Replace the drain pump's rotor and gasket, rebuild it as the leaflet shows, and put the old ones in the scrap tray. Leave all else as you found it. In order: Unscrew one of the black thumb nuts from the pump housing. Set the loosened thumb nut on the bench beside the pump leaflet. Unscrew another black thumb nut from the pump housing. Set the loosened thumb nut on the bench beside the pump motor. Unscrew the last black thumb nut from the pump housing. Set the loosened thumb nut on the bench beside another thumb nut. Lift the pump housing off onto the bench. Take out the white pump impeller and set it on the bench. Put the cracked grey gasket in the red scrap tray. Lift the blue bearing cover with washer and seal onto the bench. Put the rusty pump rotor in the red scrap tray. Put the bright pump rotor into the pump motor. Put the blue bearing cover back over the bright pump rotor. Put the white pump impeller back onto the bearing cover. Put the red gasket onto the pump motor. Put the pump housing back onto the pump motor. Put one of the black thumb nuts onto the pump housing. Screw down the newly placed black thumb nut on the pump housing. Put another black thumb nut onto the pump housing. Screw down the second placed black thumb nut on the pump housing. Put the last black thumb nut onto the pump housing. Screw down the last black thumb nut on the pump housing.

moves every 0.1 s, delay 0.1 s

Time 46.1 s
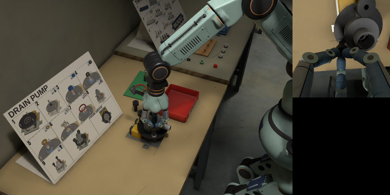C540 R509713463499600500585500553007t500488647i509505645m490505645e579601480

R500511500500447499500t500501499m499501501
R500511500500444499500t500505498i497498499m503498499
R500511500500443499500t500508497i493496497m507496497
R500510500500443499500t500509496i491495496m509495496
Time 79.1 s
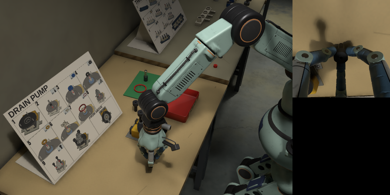C540 R506731437500600500410500457021t500481646i515509647m484509646e569615465

R500504500
hold
hold
R500500500
hold
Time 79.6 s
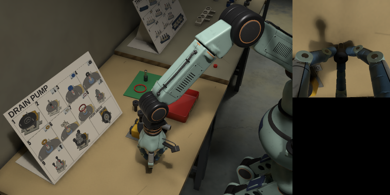C540 R506732437500600500410500457021t500481646i515509646m484509646e569616465

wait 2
Rt500509496i489493494m511494495
Rt500503499i497498499m503498499
Rt500499500i501501500m499501500
Rt500496500i503501500m497502500
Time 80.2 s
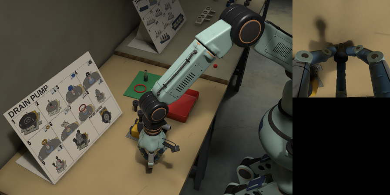C540 R506732437500600500410500457022t500481646i516509647m484509646e569616465

Rt500495500i505503500m496503500
Rt500493500i507504500m494503500
Rt500496500i505503500
Rm497501500
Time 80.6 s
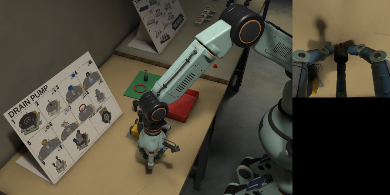C540 R506732437500600500410500457032t500475646i521512647m480512647e569616465

R500499500m499501500
R500494500
R500489500
R500487500
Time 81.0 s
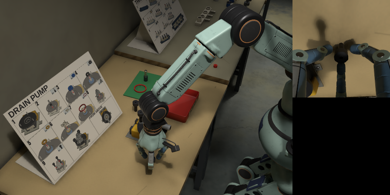C540 R506731437500600500410500457038t500473646i523513647m477513647e569615465

R500488500
R500493500
hold
hold
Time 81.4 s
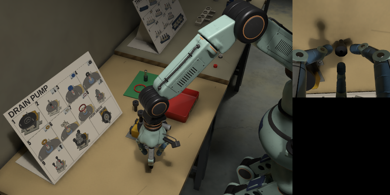C540 R506727437500600500410500457038t500473646i523513647m477513647e571613466

R500495500500504500500t500507500i493496500m506496500
R500489501500510500500t500511500i489494500m510494500
R500483503500520500500t500512500i489494500m511494500
R499479505500531500500t500502500i497498499m503499499
